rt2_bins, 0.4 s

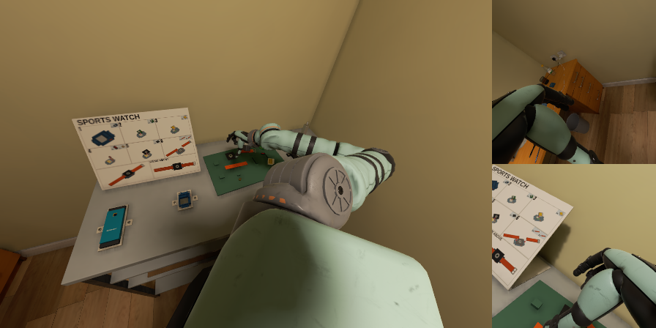R 285 -536 978, 43 15 -89, 76 -59 27, 49, tips 13 -4 104, 13 78 105, 5 36 63. L 444 319 1257, 0 0 -100, -100 0 0, 81, tips 13 10 103, 18 -89 104, 3 -90 105. Base. Head -67 46. Camera 53 -75 1440, 23 -64 -74, -92 -39 6

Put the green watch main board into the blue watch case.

0 109 64 101 133 148 59 160 128 136 120 128 122 122 128 128 128 128 128 128 128 128 128 0 128 128 128 128 128 128 128 128 128 128 128 128 128 128
